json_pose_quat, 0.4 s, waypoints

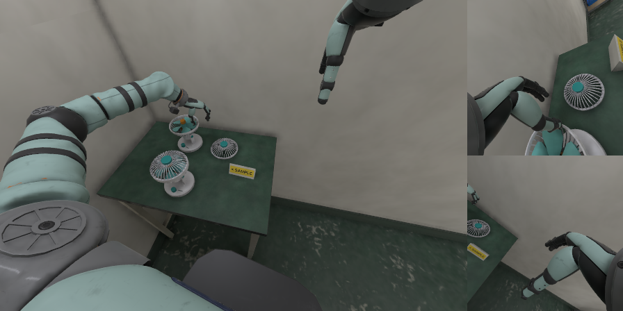R 405 -2 467, 0 0 -100, 100 0 0, 81, tips 13 -10 103, 18 89 104, 3 90 105. L 574 385 161, 0 0 -100, -79 61 1, 48, tips 12 -9 105, 18 -69 106, 4 -69 105. Base. Camera 118 33 594, 58 26 -77, 37 -93 -4
{"right": {"position": [0.405, -0.002, 0.467], "rotation": [0.002, -0.707, -0.707, 0.001], "gripper": 0.081, "thumb": [0.013, -0.010, 0.103], "index": [0.018, 0.089, 0.104], "middle": [0.003, 0.090, 0.105]}, "left": {"position": [0.574, 0.385, 0.161], "rotation": [0.001, 0.442, -0.897, -0.003], "gripper": 0.048, "thumb": [0.012, -0.009, 0.105], "index": [0.018, -0.069, 0.106], "middle": [0.004, -0.069, 0.105]}, "base": [0.000, 0.000, 0.000]}

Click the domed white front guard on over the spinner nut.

{"right": {"position": [0.405, -0.003, 0.467]}, "left": {"position": [0.583, 0.310, 0.133], "rotation": [0.001, 0.278, -0.961, 0.000], "gripper": 0.049, "index": [0.018, -0.070, 0.106], "middle": [0.004, -0.070, 0.105]}}
